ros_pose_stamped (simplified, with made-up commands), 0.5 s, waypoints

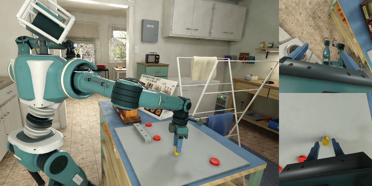R 225 -631 47, 0 1 -100, -86 -50 -1, 42. L 352 221 288, 0 0 -100, 0 -100 0, 110. Base. Camera -436 -784 469, 85 46 -25, 49 -87 3
right_pose: {position: {x: 0.2253, y: -0.6307, z: 0.0473}, orientation: {x: -0.867, y: 0.499, z: 0.001, w: 0.005}}
right_gripper: {position: 0.0417}
left_pose: {position: {x: 0.3522, y: 0.2213, z: 0.2877}, orientation: {x: 1.000, y: 0.000, z: 0.000, w: 0.000}}
left_gripper: {position: 0.1100}
base: {forward: 0.0000, left: 0.0000, turn_left: 0.000}

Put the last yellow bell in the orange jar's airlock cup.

right_pose: {position: {x: 0.2252, y: -0.6308, z: 0.0474}, orientation: {x: -0.867, y: 0.499, z: 0.001, w: 0.005}}
right_gripper: {position: 0.0001}
